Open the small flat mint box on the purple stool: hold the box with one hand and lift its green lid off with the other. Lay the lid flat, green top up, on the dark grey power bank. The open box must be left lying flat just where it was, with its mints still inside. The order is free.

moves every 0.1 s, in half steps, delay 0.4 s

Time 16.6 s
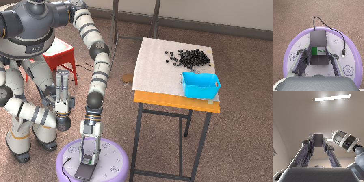C534 R448698567500400500500500600025e386730572 L478768531496584446405513527045e479700626

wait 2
L500484500
L500464500
L500444500502498501500
L497432501504496501500e520464503
L496418505506494502500
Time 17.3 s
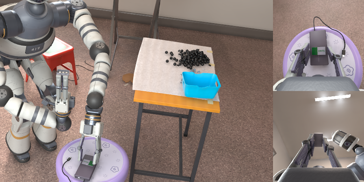C534 R448698567500400500500500600025e386730572 L478768531496584446405513527055e479699626

L494406506506494502500
L492396510506492502500
L489394513507492505500
L485392518509490505500e507440505
L482394521509490505500e502444501
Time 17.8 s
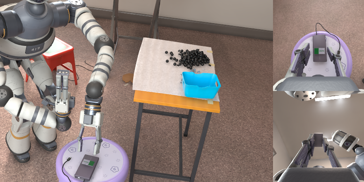C534 R448698567500400500500500600025e386730572 L477751531497585448404512524055e485688627

L479394524509490503500e497438503
L476396526509490503500e492438504
L472398531509488505500e492440504
L469402536511488506500e487440506
L467404541509490505500e490442509
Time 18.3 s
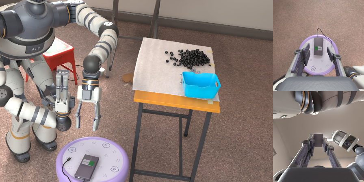C534 R448698567500400500500500600025e386730572 L474721536500589454402508516055e487672629

L459408545509492505500e491448514
L454416552509490505500
L450424559509492505500
L445440566507494505500
L442456569507494505500
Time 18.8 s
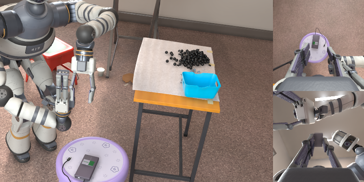C534 R448698567500400500500500600025e386730572 L466696546500592460400503507055e486657632

L446478564e507476522
L454494554e509488516
L469510536e509498510
L482518521e508506503
L491516507
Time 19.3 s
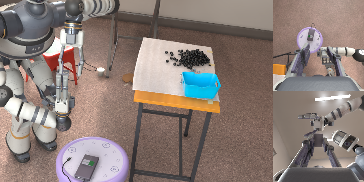C534 R448698567500400500500500600025e386730572 L454683561500593464400501500055e486646638

hold
hold
hold
hold
L500510500
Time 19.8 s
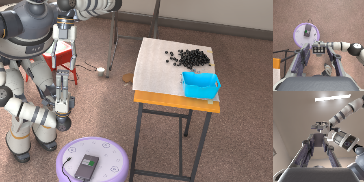C534 R448698567500400500500500600025e385731572 L448685567500594465400500500055e488646640

L497520501500498500500
L498520499
L498514499
L500508500
L502506501500500500486
hold
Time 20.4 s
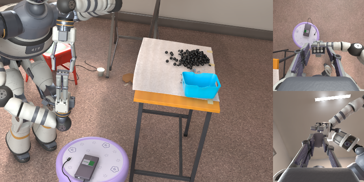C534 R448698567500400500500500600025e385731572 L448688567500594465400500500055e488647640

L502500501
hold
hold
hold
R500500500500500500517 L500500500500500500493
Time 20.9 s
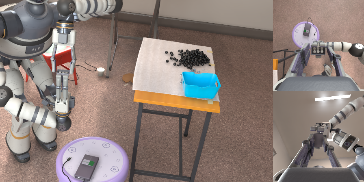C534 R448698567500400500500500600025e385731572 L448689567500594465400500499046e489648640

L500500500500500500504
hold
hold
hold
hold
L500492500
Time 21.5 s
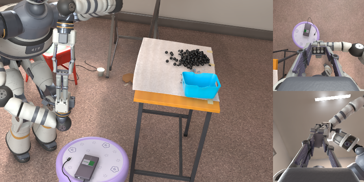C534 R448698567500400500500500600033e385731572 L448689567500594465400500499045e489648640

L500478500
L510468497
L525468494500496500500
L552478490500490500500
L579496487500482500500e519510511
